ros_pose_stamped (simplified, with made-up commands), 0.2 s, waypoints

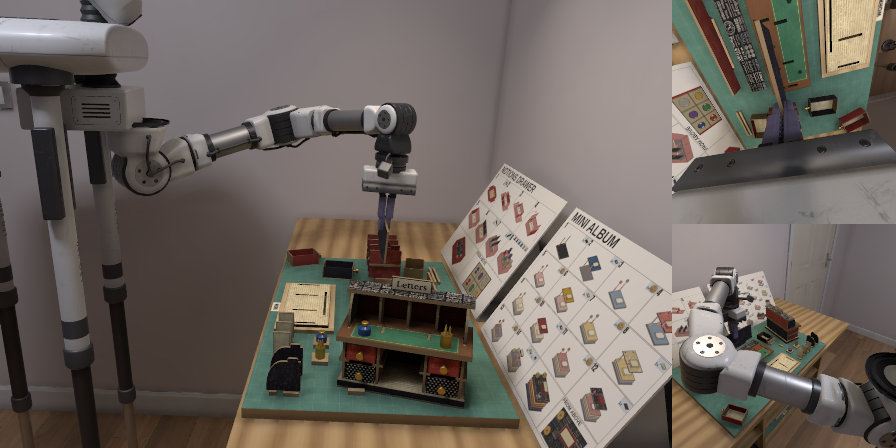R 763 -157 180, -5 1 -100, -98 17 5, 3. Base. Camera 480 -1208 506, 16 94 -29, 99 -16 3
pose: {position: {x: 0.7631, y: -0.1566, z: 0.1803}, orientation: {x: 0.644, y: -0.765, z: -0.018, w: 0.016}}
gripper: {position: 0.0027}
base: {forward: 0.0000, left: 0.0000, turn_left: 0.000}

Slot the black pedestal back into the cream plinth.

pose: {position: {x: 0.7126, y: -0.1833, z: 0.1768}, orientation: {x: 0.644, y: -0.765, z: 0.000, w: 0.004}}
gripper: {position: 0.0002}
base: {forward: 0.0002, left: 0.0005, turn_left: 0.000}
